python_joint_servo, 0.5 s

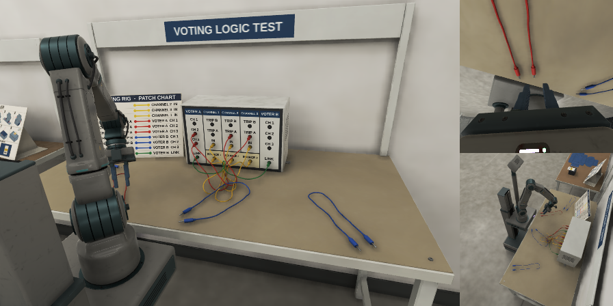R joints -43 14 -16 124 1 73 173, 308 130 81, -42 -28 -87, 56 -83 -1, 27. Torso joints 454. Base. Camera -413 -493 544, 88 28 -39, 29 -96 -4
arm.servo_j([-0.755, 0.242, -0.274, 2.159, 0.011, 1.271, 3.012])
arm.gripper.move(0.027)
torso.move(0.454)
base.move(0.000, 0.000, 0.000)

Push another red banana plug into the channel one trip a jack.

arm.servo_j([-0.809, 0.249, -0.338, 2.189, 0.036, 1.235, 3.008])
